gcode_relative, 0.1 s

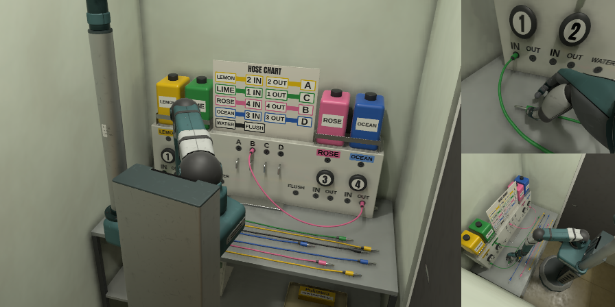R 526 417 39, -1 56 -83, 100 4 1, 14, tips 15 26 124, 15 68 125, 6 43 74. Base. Camera -812 -524 1072, 80 40 -45, 45 -89 1

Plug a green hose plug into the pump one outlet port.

G91 G1 X-0.1 Y-0.5 Z0.0 A-2.4 B-0.1 C2.1 S14.1
